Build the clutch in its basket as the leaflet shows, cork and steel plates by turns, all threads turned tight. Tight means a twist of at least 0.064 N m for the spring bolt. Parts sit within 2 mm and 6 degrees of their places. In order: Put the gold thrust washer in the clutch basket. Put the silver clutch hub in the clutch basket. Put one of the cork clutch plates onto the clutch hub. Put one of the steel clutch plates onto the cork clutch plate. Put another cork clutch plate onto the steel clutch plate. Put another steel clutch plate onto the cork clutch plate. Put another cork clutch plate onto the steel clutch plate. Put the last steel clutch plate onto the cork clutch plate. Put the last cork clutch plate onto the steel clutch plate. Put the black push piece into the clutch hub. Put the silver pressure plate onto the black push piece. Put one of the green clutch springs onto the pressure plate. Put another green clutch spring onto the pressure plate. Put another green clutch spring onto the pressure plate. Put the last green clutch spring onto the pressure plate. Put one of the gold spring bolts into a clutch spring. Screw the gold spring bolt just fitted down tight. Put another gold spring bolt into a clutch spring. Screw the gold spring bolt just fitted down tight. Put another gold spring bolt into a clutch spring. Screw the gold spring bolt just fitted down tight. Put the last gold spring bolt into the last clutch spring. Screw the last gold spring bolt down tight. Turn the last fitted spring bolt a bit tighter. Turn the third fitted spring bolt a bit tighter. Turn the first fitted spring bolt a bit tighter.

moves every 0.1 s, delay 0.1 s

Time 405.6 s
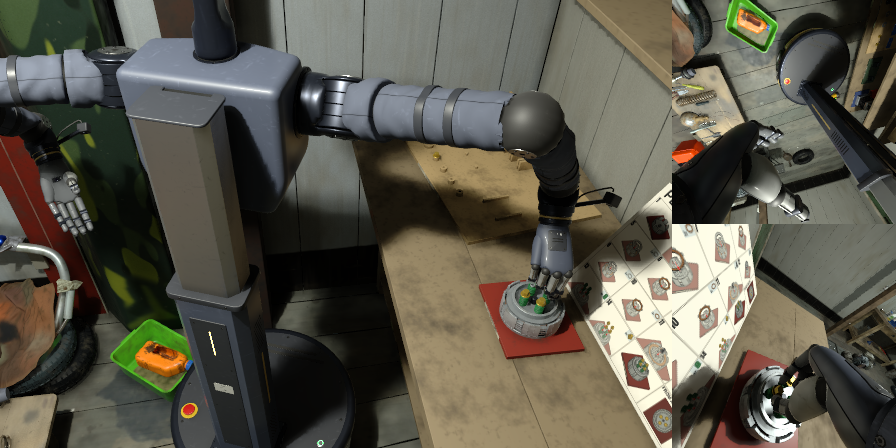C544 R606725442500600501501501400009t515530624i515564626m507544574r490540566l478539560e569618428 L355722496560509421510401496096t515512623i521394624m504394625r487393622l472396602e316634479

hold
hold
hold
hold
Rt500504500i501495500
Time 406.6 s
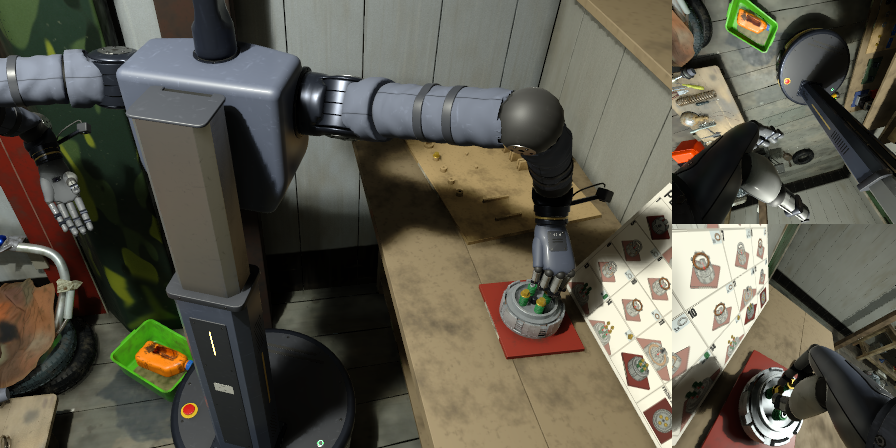C544 R606725442500600501502501400004t515532624i516557626m507544574r490540566l478539560e569618428 L355722496560509421510401496096t515512623i521394624m504394625r487393622l472396602e316634479

R500501500500521500500t501508498i501494497m500500497r500500498l500501498
R500500501500539500500r500500497l501500497e508514505
R500501501500547500500t501510497i501494498m500500497r500500497l501500497
R500501500500548500500i501492498m500500497r500500497l501500498
R500500500500547500500t502510497i501491497m500500497r500500497l500500498e505513503
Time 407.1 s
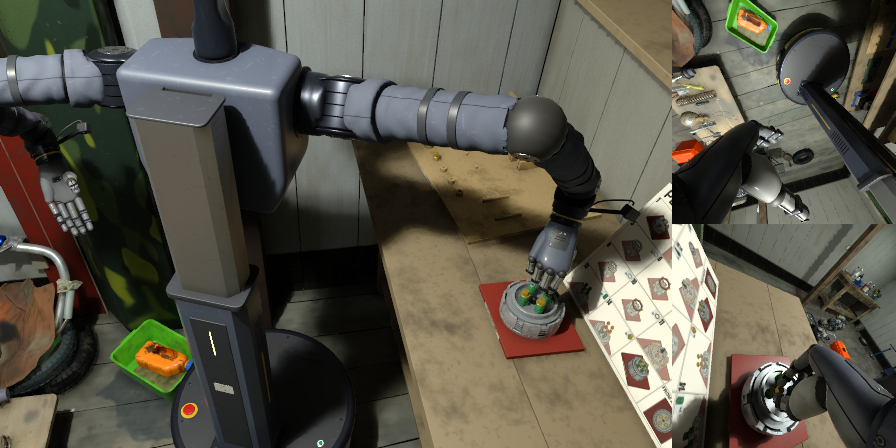C544 R606726442501600500446501416001t514534624i516557625m507544571r490540563l479539556e572623430 L355722496560509421510401496096t515512623i521394624m504394625r487393622l472396602e316634479

R500500500500548500500t503511497i502490496m500500497r500500497l500500498
R500500500501548500500
R501500500501547500500m500500497r500501497l501501498e499507496
R501500500500547500500
R500500499500548500500i501489497m500500497l500501498e493504488
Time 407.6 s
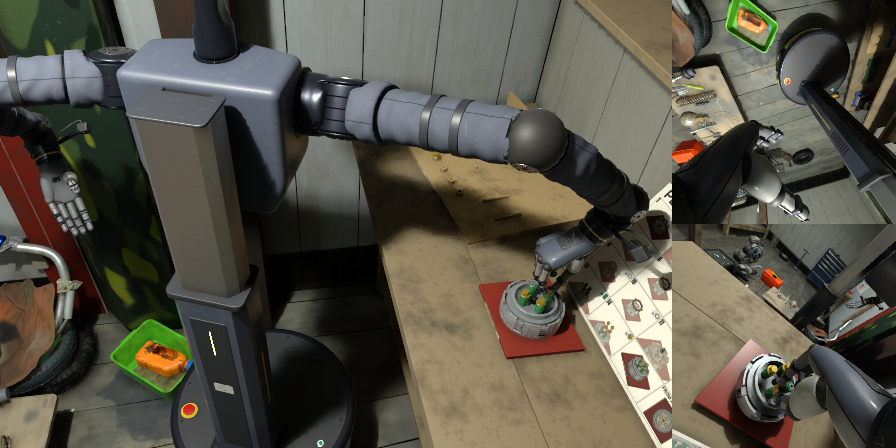C544 R606725442500600499400500501001t514535624i517557625m507544566r490541558l479540553e573629429 L355722496560509421510401496096t515512623i521394624m504394625r487393622l472396602e316634479

R501500499500548500500
R501500499501548500500t503510497m500501498r499501498l500501499
R500500499500548499500e481496476
R500501499500548499500
R500501498500548499500r500502499l500501499
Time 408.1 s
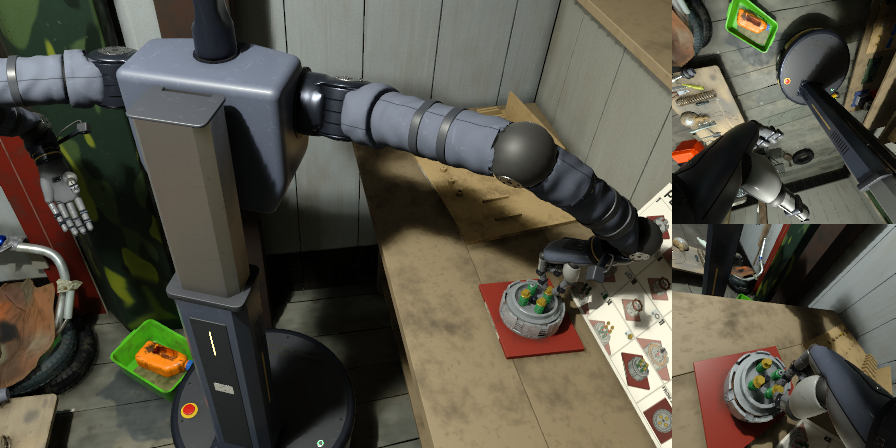C544 R606725443500600499434501575001t515535624i516557626m507545563r490542556l479541552e567628422 L355722496560509421510401496096t515512623i521394624m504394625r487393622l472396602e316634479

R500500498500547499500
R500500498500547500500
R500500498500545500500e472488480
R500500498500528499500
hold
